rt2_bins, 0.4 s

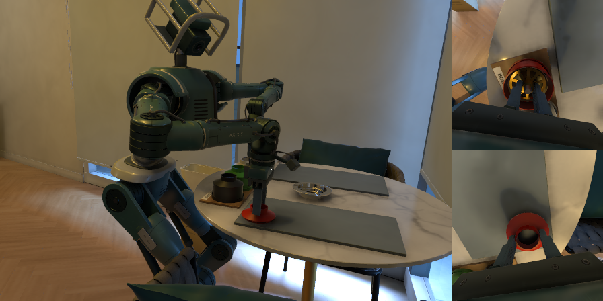R 386 -276 790, -1 1 -100, 0 -100 -1, 47. L 270 147 797, 0 0 -100, 86 -50 0, 22. Base. Camera 556 -1164 1159, -28 93 -24, 95 30 4

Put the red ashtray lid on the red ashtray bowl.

0 124 154 165 128 128 128 172 128 128 127 128 128 128 166 128 128 128
